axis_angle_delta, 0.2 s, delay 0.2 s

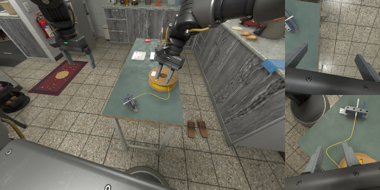R 526 27 198, -24 16 -96, 41 91 5, 43. L 482 410 246, 0 0 -100, 0 100 0, 110. Camera 126 20 525, 64 17 -75, 25 -97 0

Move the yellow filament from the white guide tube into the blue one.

right position: 0.5 6.1 -4.9; rotation: 0.27 0.52 -0.81 17.6; gripper: 2.9
left position: 0.0 0.0 0.0
